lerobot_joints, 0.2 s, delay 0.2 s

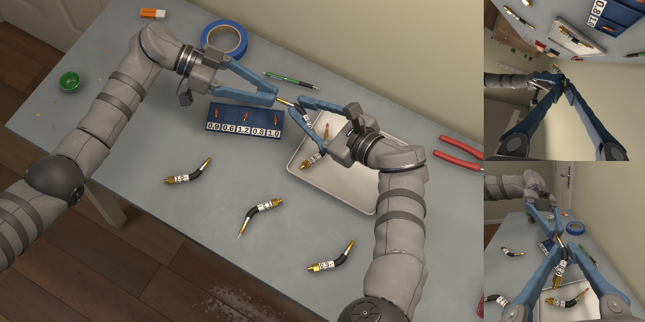R joints 84 13 -122 36 -1 62 -133, 754 3 152, 21 91 -35, 97 -16 18, 13. L joints 56 5 0 37 -132 99 80, 744 68 157, 21 -95 -24, 92 28 -27, 4. Camera 233 -225 1177, 32 24 -92, 53 -85 -3
{"right_j1.pos": 83.9, "right_j2.pos": 13.3, "right_j3.pos": -121.6, "right_j4.pos": 36.0, "right_j5.pos": -1.0, "right_j6.pos": 62.1, "right_j7.pos": -132.9, "right_grip.pos": 10, "left_j1.pos": 55.6, "left_j2.pos": 5.5, "left_j3.pos": 0.0, "left_j4.pos": 36.5, "left_j5.pos": -131.7, "left_j6.pos": 99.1, "left_j7.pos": 80.1, "left_grip.pos": 3}

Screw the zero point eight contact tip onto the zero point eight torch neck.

{"right_j1.pos": 83.9, "right_j2.pos": 13.3, "right_j3.pos": -121.5, "right_j4.pos": 36.0, "right_j5.pos": -1.0, "right_j6.pos": 62.1, "right_j7.pos": -132.9, "right_grip.pos": 0, "left_j1.pos": 55.2, "left_j2.pos": 7.6, "left_j3.pos": -6.8, "left_j4.pos": 37.4, "left_j5.pos": -123.5, "left_j6.pos": 95.6, "left_j7.pos": 23.6, "left_grip.pos": 0}
